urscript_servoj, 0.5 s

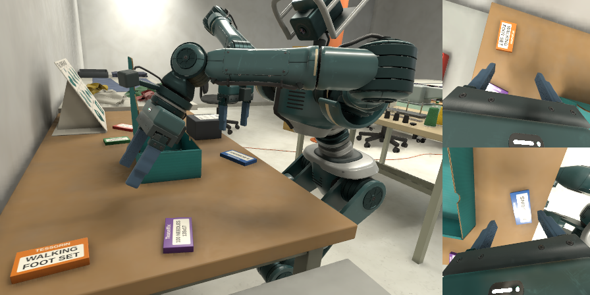R joints 130 9 -108 112 -56 68 -28, 312 22 115, 2 -1 -100, -88 -47 -1, 86. L joints 112 52 -110 87 -99 64 -136, 619 334 121, 54 7 -84, 11 -99 -1, 85. Torso joints 236. Base. Camera 619 817 319, -31 -90 -31, -95 31 4
servoj([2.2709, 0.1534, -1.8920, 1.9598, -0.9787, 1.1954, -0.4865]) # right
rq_move(55) # right
servoj([1.9514, 0.9088, -1.9213, 1.5106, -1.7270, 1.1111, -2.3794]) # left
rq_move(59) # left
set_torso([0.236])
set_base([0.000, 0.000, 0.0000])

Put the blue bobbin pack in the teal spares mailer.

servoj([2.2153, 0.0921, -1.9456, 2.0118, -1.0456, 1.0710, -0.3494]) # right
servoj([1.7752, 0.7320, -1.8732, 1.0193, -1.6271, 0.9784, -2.6567]) # left
set_base([0.000, 0.000, -0.0001])
